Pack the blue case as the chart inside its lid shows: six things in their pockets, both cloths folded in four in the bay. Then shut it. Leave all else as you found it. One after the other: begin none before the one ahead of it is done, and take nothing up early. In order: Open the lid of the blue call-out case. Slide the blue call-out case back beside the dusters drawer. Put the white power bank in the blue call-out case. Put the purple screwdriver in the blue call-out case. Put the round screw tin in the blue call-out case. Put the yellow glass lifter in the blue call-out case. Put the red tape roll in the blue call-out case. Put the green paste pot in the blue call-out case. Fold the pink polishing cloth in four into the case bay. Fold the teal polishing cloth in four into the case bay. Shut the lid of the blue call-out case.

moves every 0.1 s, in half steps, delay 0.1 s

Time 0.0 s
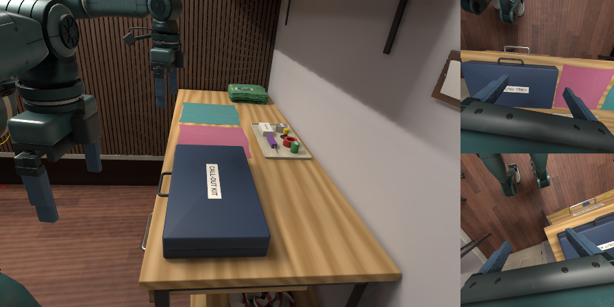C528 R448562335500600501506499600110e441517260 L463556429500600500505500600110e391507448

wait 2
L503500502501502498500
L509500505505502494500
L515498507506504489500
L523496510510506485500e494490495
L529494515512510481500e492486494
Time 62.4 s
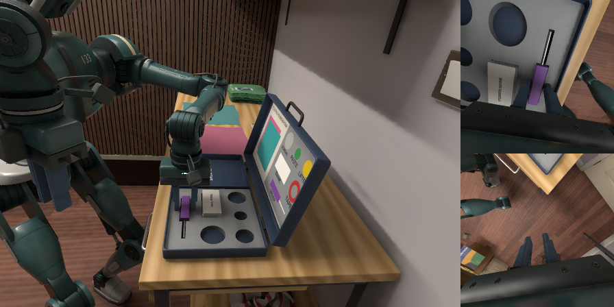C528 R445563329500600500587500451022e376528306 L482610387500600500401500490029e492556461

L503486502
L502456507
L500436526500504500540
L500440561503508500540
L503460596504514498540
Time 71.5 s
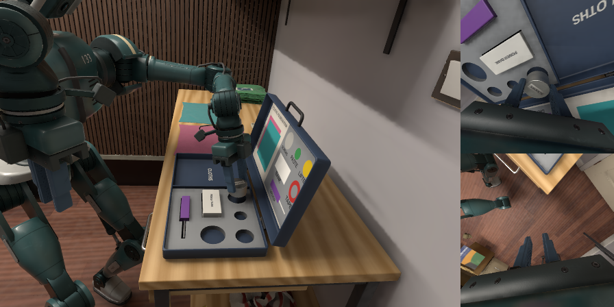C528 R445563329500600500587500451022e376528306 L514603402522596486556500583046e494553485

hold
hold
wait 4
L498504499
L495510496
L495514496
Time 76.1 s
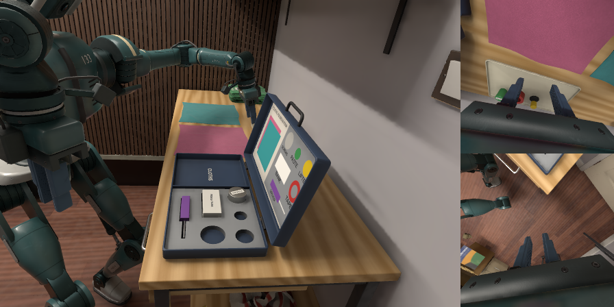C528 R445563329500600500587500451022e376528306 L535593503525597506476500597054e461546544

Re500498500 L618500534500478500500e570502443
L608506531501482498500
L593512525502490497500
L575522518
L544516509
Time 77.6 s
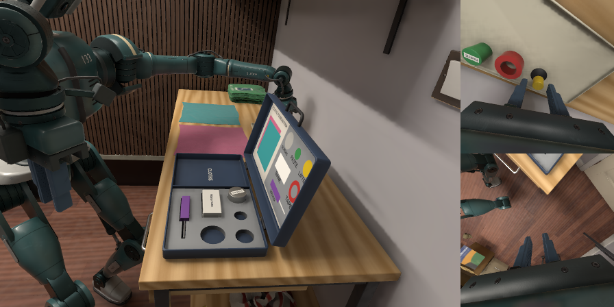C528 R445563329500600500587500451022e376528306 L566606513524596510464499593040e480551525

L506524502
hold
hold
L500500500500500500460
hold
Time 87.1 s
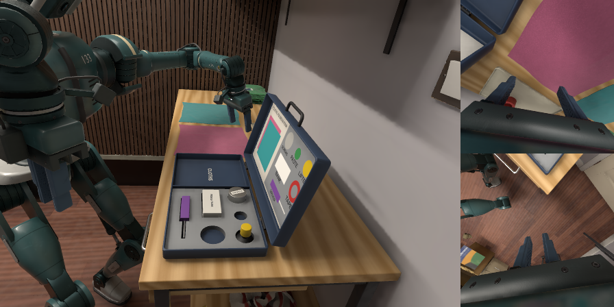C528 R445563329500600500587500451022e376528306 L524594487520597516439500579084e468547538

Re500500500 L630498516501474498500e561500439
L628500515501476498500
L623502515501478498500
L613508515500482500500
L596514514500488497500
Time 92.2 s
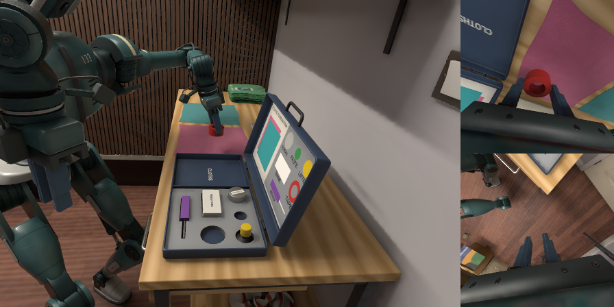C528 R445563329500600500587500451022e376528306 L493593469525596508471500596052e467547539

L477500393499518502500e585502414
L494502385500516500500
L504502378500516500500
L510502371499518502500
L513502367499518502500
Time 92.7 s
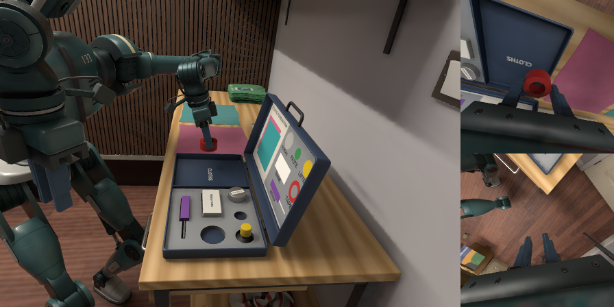C528 R445563329500600500587500451022e376528306 L492593439526597504487499599052e488548511

L514502369498516499500
L515502372498516499500
L516502370497518500500
L516502367497518500500
L516502367498518499500
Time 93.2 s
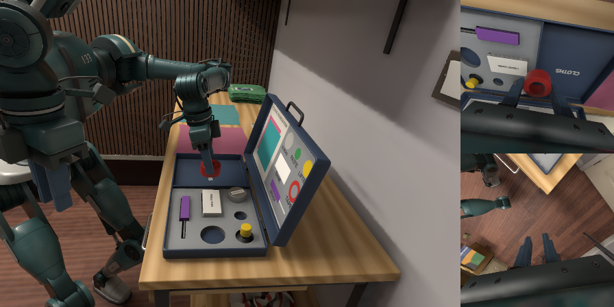C528 R445563329500600500587500451022e376528306 L496594404526597500502499600052e495549478

L516502370498518499500
L516502370498516499500
L515510384498514499500
L514520402498512499500
L511536427
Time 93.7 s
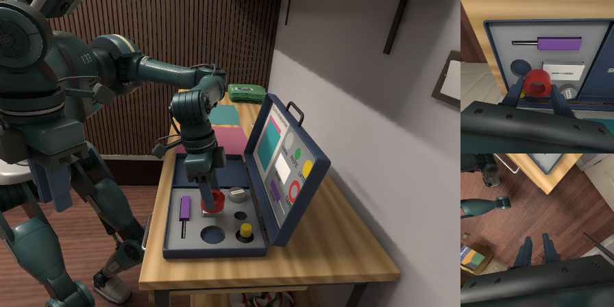C528 R445563329500600500587500451022e376528306 L499596373526597497515499599052e489548450

L510546449
L507536472
L506516489
hold
hold
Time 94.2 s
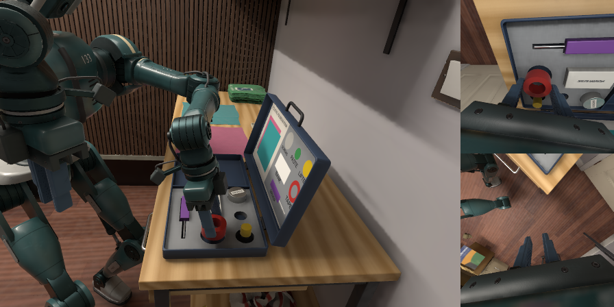C528 R445563329500600500587500451022e376528306 L501603366526596496516499599052e485551443

hold
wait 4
L498504503
L496508505
L498512503
L500516500
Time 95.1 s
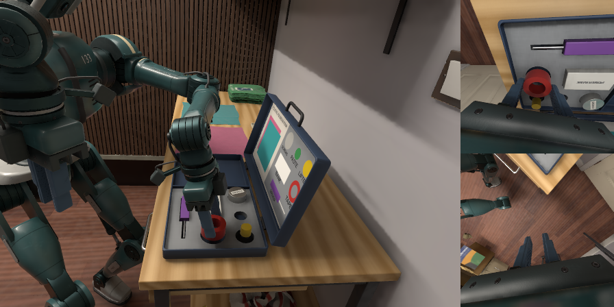C528 R445563329500600500587500451022e376528306 L500604367526596496516499599052e486552444

L500524500
L500526500
L500518500
hold
hold
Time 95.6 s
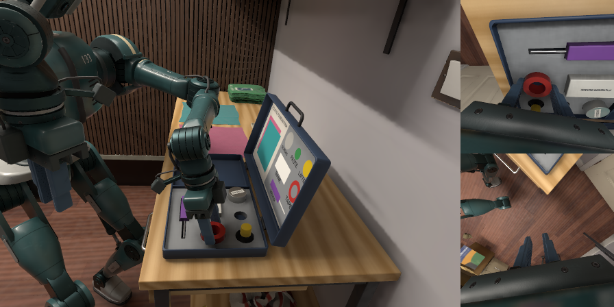C528 R445563329500600500587500451022e376528306 L500609367526596496516499599052e485554444

hold
hold
L500500500500500500510
L500500500500500500508
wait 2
L498484503
L493456505
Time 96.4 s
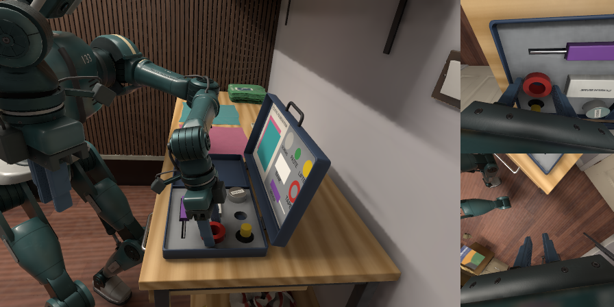C528 R445563329500600500587500451022e376528306 L500609367526596496516499599060e486554444

L495440526
L496448560500498500503
L498466596500494500500
L494484617500490500500
L491494628500490500500
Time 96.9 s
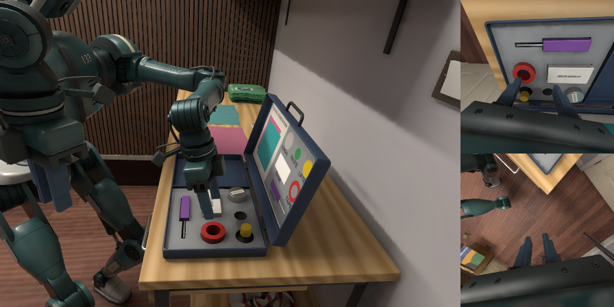C528 R445563329500600500587500451022e376528306 L499597381527596497513500599063e492549461

L488498631502490501500
L489498634502490501500
L488496631502490501500
L489496634502490501500
L487498633502490501500
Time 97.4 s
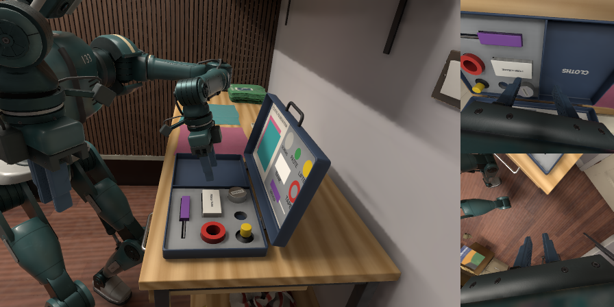C528 R445563329500600500587500451022e376528306 L496596415527596498504500600063e493549493

L487498633502490501500
L487498633502490501500
L490498629502490501500
L492498629503490500500
L503498619503490500500
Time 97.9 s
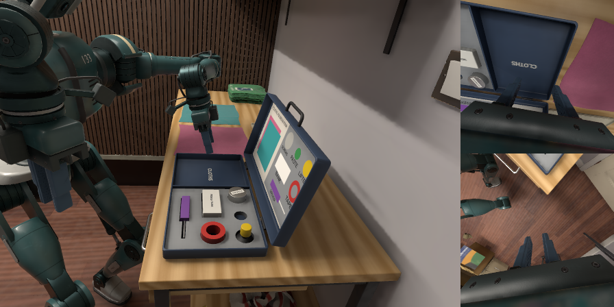C528 R445563329500600500587500451022e376528306 L492595449527596501496501600063e479548527

L516496609502490501500
L530496595502488501500
L545496582500488500500
L562496567500488500500
L575496554500488500500
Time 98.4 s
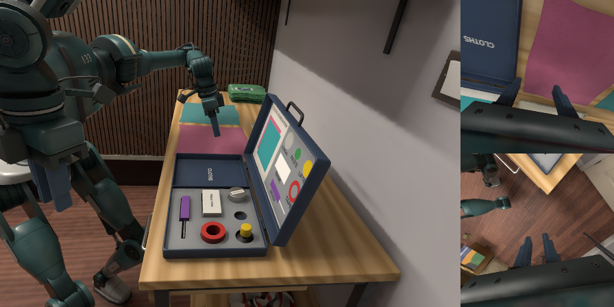C528 R445563329500600500587500451022e376528306 L499594475526597503486500599063e460546544

L590496541501488498500
L606496527501488498500
L616498515500486500500
L623498508500486500500
L629496505501488498500e563502443
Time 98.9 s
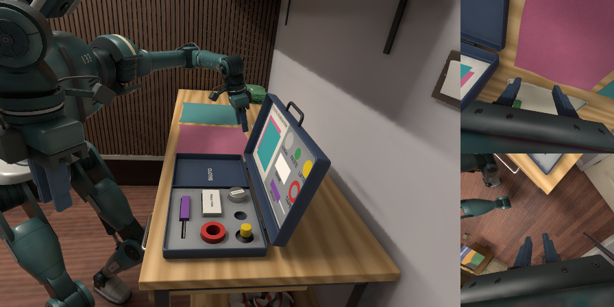C528 R445563329500600500587500451022e376528306 L525593483525597506475500597063e468547538

L631496502501488498500e565498434
L625498499501488498500e564498428
L613504495501490498500
L597510487500494497500
L580518479
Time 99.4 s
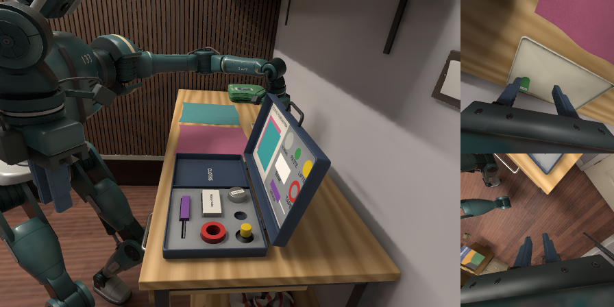C528 R445563329500600500587500451022e376528306 L557593484524597509465499594063e484548519

L556518481
L527510488
hold
hold
L500500497500498500500
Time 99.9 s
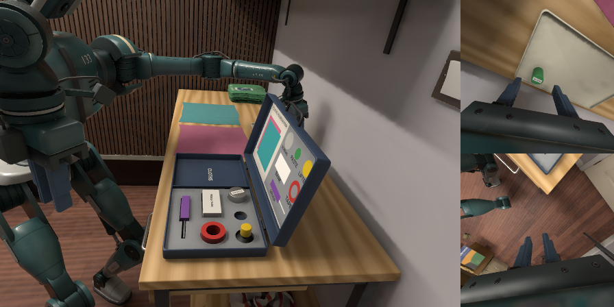C528 R445563329500600500587500451022e376528306 L567596481525596509465500594063e487548512

hold
L500500500500500500500
L504508501500500500484
L509524502
L512538504
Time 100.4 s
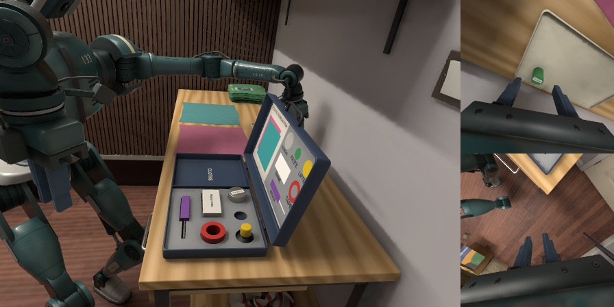C528 R445563329500600500587500451022e376528306 L567597481525596510464500593056e488549511

L512542507
L511540506
L510540503
L509532502
L504516501
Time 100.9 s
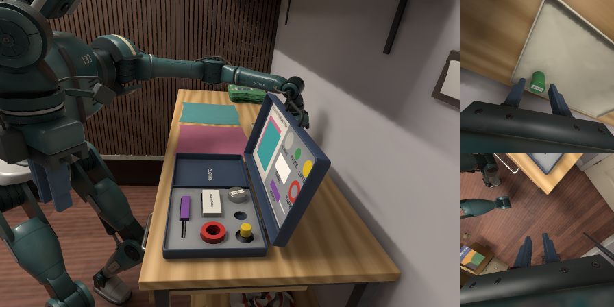C528 R445563329500600500587500451022e376528306 L570607482524597510464500593047e489552509

hold
hold
L500500500500500500460
L500500500500500500460
L500500500500500500460
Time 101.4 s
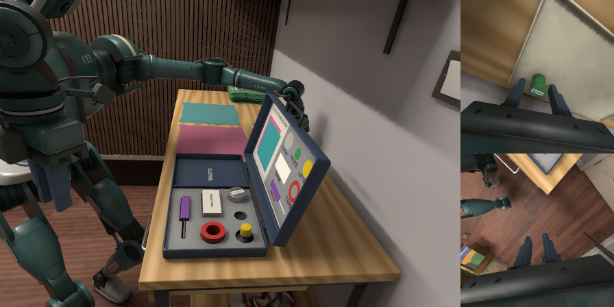C528 R445563329500600500587500451022e376528306 L570609482524596510464500593037e489553509

L500500500500500500462
hold
hold
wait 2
L500462500
L496428499500502500500
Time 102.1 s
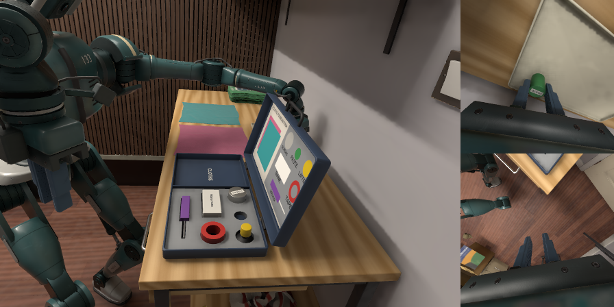C528 R445563329500600500587500451022e376528306 L570607482524597510464500593029e489552509

L474420500
L449442500500504500500
L418468501500508500500
L390486500500510500500
L373494499500512500500
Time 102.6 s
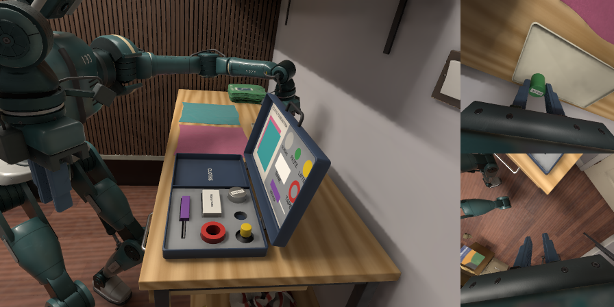C528 R445563329500600500587500451022e376528306 L554593482526596508469500595029e481548524

L369496498500512503500
L366498499500512503500
L366498499500512503500
L368498496500512503500
L375498491500512503500
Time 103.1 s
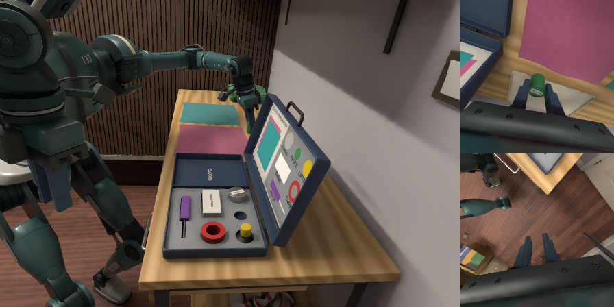C528 R445563329500600500587500451022e376528306 L520592481527596506480500598029e465547541

L391500480499512502500
L405500471499512502500
L422500457500510503500
L439500442500510503500
L460502425499512502500
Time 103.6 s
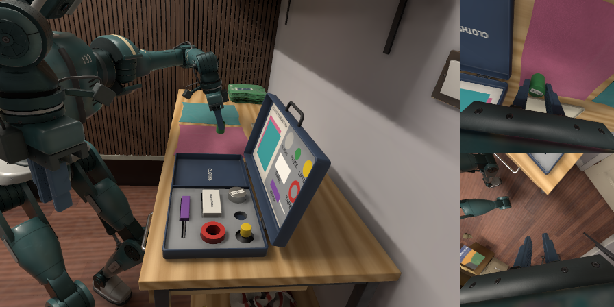C528 R445563329500600500587500451022e376528306 L498592474527596503489500599029e460546544

L477502416499512502500e573502440
L496502402500510500500e584500419
L511502389500510500500e588498398
L521502379499510502500e579506389
L529500375497512500500e567504382
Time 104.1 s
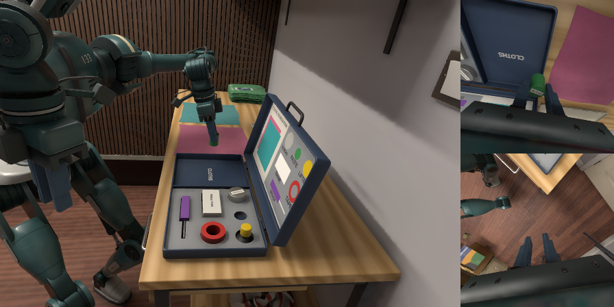C528 R445563329500600500587500451022e376528306 L497592446526597501500499600029e483547520

L533502374498512499500
L535502372498510499500
L533502371500510500500
L533502374498510499500
L535502375498512499500
